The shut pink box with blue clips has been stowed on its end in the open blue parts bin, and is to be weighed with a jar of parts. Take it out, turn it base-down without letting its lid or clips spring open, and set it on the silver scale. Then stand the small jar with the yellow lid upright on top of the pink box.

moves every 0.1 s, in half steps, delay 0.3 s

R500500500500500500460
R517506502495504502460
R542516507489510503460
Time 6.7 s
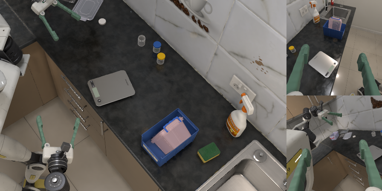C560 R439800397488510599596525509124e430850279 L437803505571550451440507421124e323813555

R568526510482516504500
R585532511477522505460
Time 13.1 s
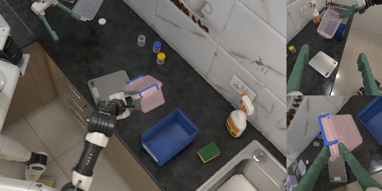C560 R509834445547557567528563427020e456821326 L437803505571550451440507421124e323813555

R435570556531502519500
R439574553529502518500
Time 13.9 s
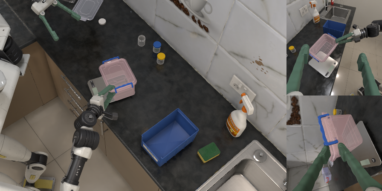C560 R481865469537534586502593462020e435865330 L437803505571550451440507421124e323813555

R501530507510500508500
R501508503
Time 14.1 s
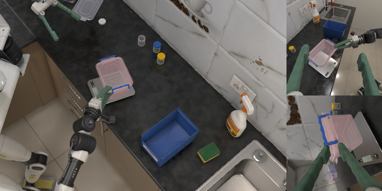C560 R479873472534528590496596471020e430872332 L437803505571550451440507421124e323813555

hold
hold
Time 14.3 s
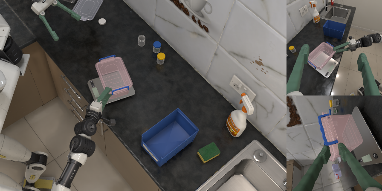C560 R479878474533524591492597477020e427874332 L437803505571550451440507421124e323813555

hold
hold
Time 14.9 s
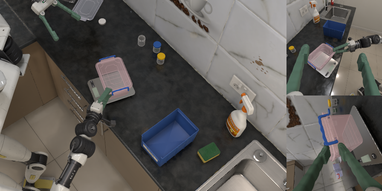C560 R479878474533524591492597477020e427874332 L437803505571550451440507421124e323813555

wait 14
R502518505
R502536508
R502538505
R501526503
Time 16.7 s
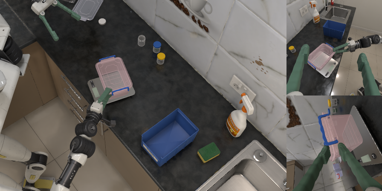C560 R479880475533525591492597477020e427874333 L437803505571550451440507421124e323813555

R499514502
hold
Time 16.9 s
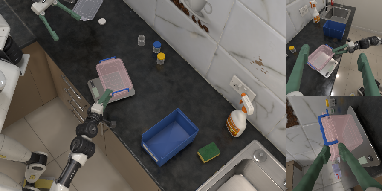C560 R480884475533524591492597477020e426876334 L437803505571550451440507421124e323813555

R498504499
hold
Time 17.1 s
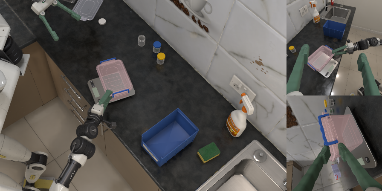C560 R480886475533524591492597478020e425876334 L437803505571550451440507421124e323813555

hold
hold
R500504500
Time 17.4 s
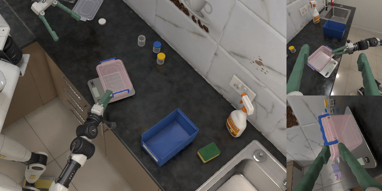C560 R480886475533524591492597478020e425876334 L437803505571550451440507421124e323813555

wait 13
R500504500498498499528 L520512518501494503460
L542526535499488506460
L562536550500484509460
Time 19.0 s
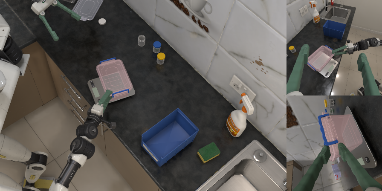C560 R480886475533524591492597478020e425876334 L437803505571550451440507421124e323813555

L572542560501482510460
L574546564501480510467
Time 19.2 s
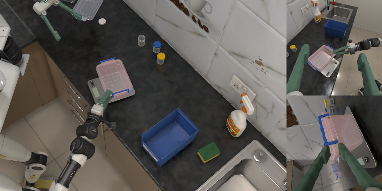C560 R479886475533524591493597477027e425876334 L441806509572552453443506418115e325811556

R498498495 L575546562501478510500e552478526
R492494477 L576546560501478510500e558482527
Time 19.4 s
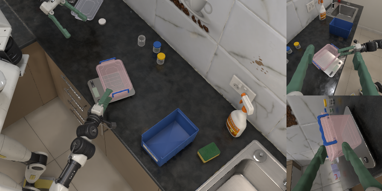C560 R480886475533524591493597477048e425876334 L449810515572555458448504415087e329807559

R487488458 L577548559501478510500e562482525
R489474441 L577552554501476510500
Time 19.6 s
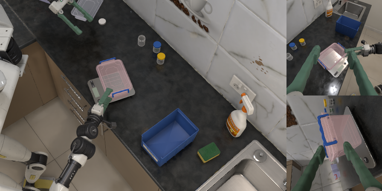C560 R479886475533524591493597477048e425876333 L457815522573557463454502411068e335804561

R494464433 L578554550501476510500
R508446431502500501500 L579556544501474510500
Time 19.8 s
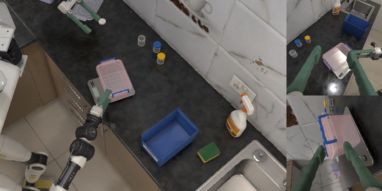C560 R478885471533524591493597477048e425877329 L466820529573560469461500408068e341802564

R521436434 L581560540501474507500
R527432435 L581562536501474507500
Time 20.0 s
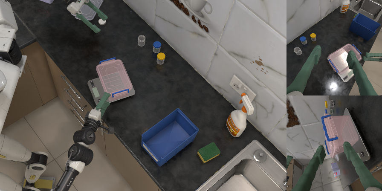C560 R477881463533524591493597477048e425877322 L474826534573563475469499405068e349800567

R526434437 L578564532501474507500
R520444447e525460454 L580566526502474505500
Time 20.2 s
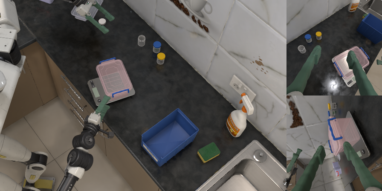C560 R479874456533524591492597477048e426874316 L483833539573566482478498403068e356799569

R514460462 L581568519502474505500
R509478480 L579570514502474505500
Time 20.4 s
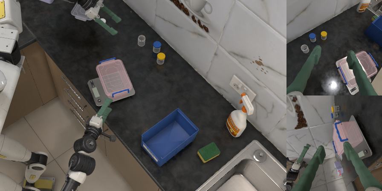C560 R482866449533524591492597477048e429870310 L492840542572568488487497401068e365799570

L577572510502474505500
L576572503503474504500
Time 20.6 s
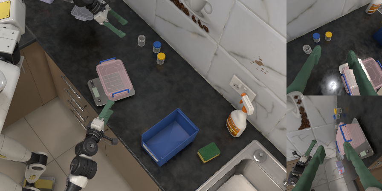C560 R484862444533524591492597477048e431866306 L500847544571570495496497400068e375799570

L576572499503474504500
L575574493501474503500
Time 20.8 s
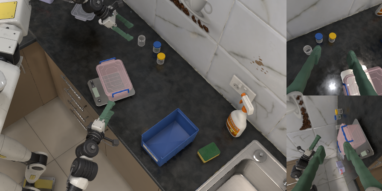C560 R484861443533524591492597477048e431866305 L509855546570572502505497400068e385801570

L573576488502476501500e596528471
L572576485502476501500e598526463
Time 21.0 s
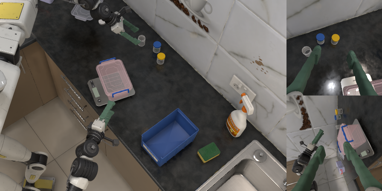C560 R484861443533524591492597477048e431866305 L517863546568573509515498401068e396804568

L570570486502476501500e594530458
L559560489502480501500
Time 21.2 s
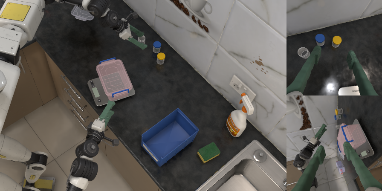C560 R484861443533524591492597477048e431866305 L525872545566574515523498403068e407808565

L543544492502484501500
L523524495
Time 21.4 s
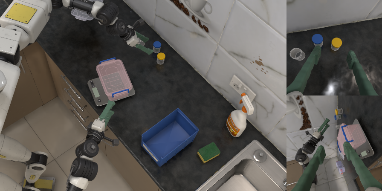C560 R484861444533524591492597477048e431866305 L532880543564574521532499405068e417811561

hold
hold
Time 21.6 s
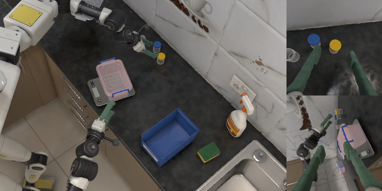C560 R484861443533524591492597477048e431866305 L537885543562575525538500407068e424813557

hold
L510520503
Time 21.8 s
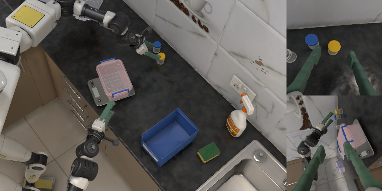C560 R484861443533524591492597477048e431866305 L538886542562574526539500408068e425814556

L518542508
L522554510
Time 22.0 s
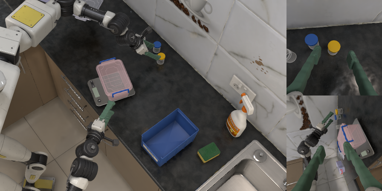C560 R484861443533524591492597477048e431866305 L538886542562574526539500408068e425814556

L525552512
L525550509
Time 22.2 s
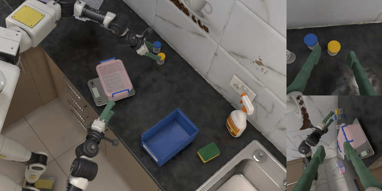C560 R484861443533524591492597477048e431866305 L540890543561575526539500408068e426816555

L525542509
L523532508
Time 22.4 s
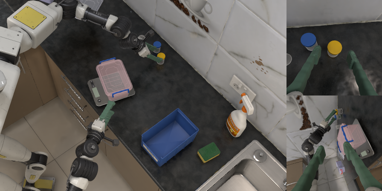C560 R484861444533524591492597477048e431866305 L543896544561575526539500408068e428818553

L520526509
L517524507
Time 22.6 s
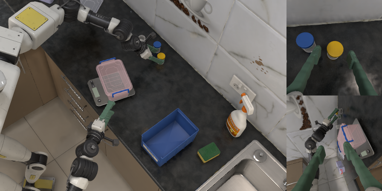C560 R484861444533524591492597477048e431866305 L546901545561575526539500408068e430821551

L514520508
L510512503
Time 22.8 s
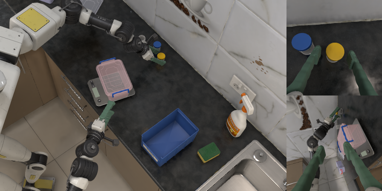C560 R484861443533524591492597477048e431866305 L548904546562574526538500408068e432822550

L504504502
hold
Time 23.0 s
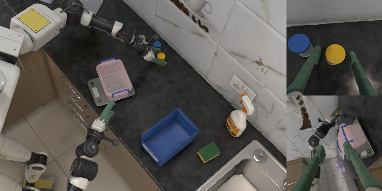C560 R484861444533524591492597477048e431866305 L550907547562574526538500408068e433823549

hold
L500498500500500500470
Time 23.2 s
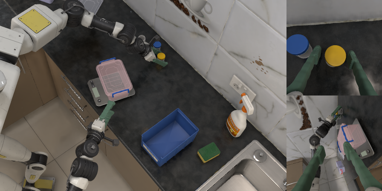C560 R484861443533524591492597477048e431866305 L550907547562574526538500408068e434824548

hold
hold
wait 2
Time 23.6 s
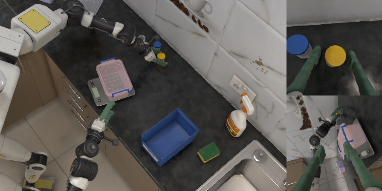C560 R484861443533524591492597477048e431866305 L550907547562574526538500408068e434824548

hold
L500500500500500500497
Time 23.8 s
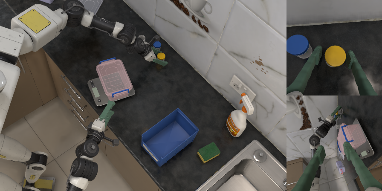C560 R484861443533524591492597477048e431866305 L550907547562574526538500408051e434824548

hold
L500492500
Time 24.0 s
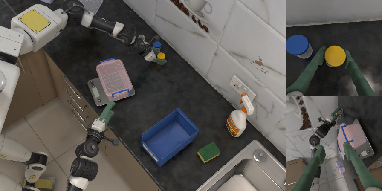C560 R484861443533524591492597477048e431866305 L550907547562574526538500408040e434824548

L500474500
L500456500
